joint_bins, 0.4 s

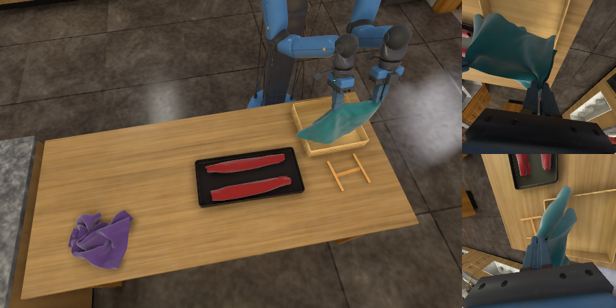R joints -30 11 114 -13 -103 -67, 509 -19 283, 43 0 -90, -90 -3 -43, 2. L joints -13 10 121 -5 -109 10, 520 136 303, 38 0 -93, 0 100 0, 11. Torso joints 837. Base. Camera 1036 -519 1121, -44 7 -90, 19 98 -2

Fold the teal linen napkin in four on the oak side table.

129 134 135 125 117 124 8 126 137 131 126 119 127 21 128 128 128 128
